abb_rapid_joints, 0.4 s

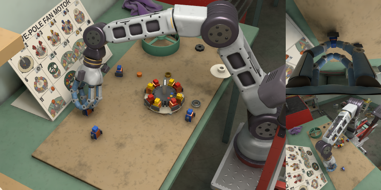R joints -21 24 83 24 63 -160, 871 307 70, 6 41 -91, -99 15 0, 9, tips 19 -11 146, 18 14 146, -18 6 144, -18 -6 144. Torso joints 138. Base. Camera 240 1013 1005, 35 -63 -70, -88 -48 -1
MoveAbsJ [-20.8,23.7,83.2,23.8,62.6,-159.5], vmax, fine, tool0;
g_MoveTo 9.1;
Set_thumb [18.5,-11.5,146.4];
Set_index [18.4,13.6,146.3];
Set_middle [-18.4,5.8,143.8];
Set_ring [-18.4,-6.1,143.5];
Set_torso [138.1];
Set_base [0.0,0.0,0.0];

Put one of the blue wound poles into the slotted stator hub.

MoveAbsJ [-22.2,14.6,91.6,18.1,56.2,-136.0], vmax, fine, tool0;
g_MoveTo 0.0;
Set_thumb [18.5,-0.6,142.5];
Set_index [18.4,-2.3,140.3];
Set_middle [-18.4,-3.0,140.9];
Set_ring [-18.4,1.3,140.2];
Set_base [0.1,-0.2,0.0];
